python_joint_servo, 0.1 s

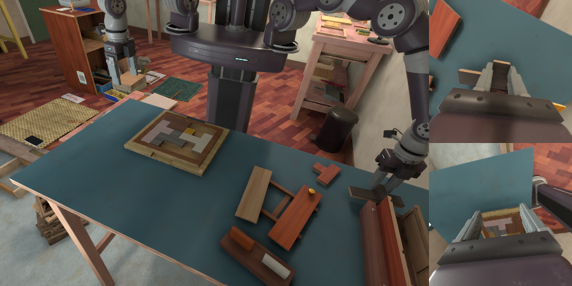R joints 30 30 -2 146 2 6 -115, 280 -312 1005, 0 0 -100, -99 11 0, 81. L joints 53 62 23 59 1 36 -51, 356 578 864, 1 -1 -100, -6 100 -1, 34. Torso joints 813. Base. Camera 941 182 1372, -75 -17 -64, -28 96 8
right.servo_j([0.518, 0.531, -0.033, 2.541, 0.033, 0.103, -2.010])
right.gripper.move(0.081)
left.servo_j([0.931, 1.084, 0.402, 1.035, 0.020, 0.620, -0.891])
left.gripper.move(0.034)
torso.move(0.813)
base.move(0.000, 0.000, 0.000)

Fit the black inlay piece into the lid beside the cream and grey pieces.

right.servo_j([0.520, 0.532, -0.033, 2.540, 0.036, 0.103, -2.015])
left.servo_j([0.884, 0.882, 0.473, 1.213, 0.018, 0.573, -0.852])
left.gripper.move(0.024)
